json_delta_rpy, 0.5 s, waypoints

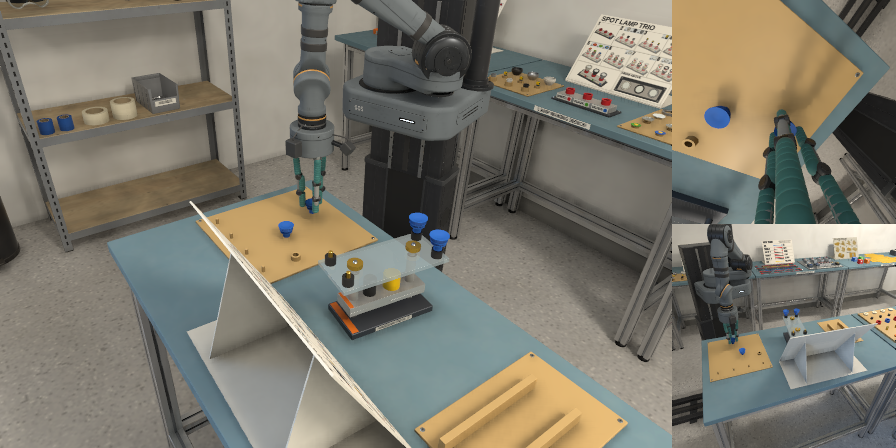R 301 -56 42, 0 0 -100, -56 -83 0, 33. Base. Camera 1168 622 678, -69 -48 -54, -58 81 2

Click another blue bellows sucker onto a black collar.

{"arm": {"position": {"x": 124.7, "y": 117.2, "z": 87.4}, "rotation": {"roll": 0.0, "pitch": 0.0, "yaw": 0.1}, "grip": 0.24}}
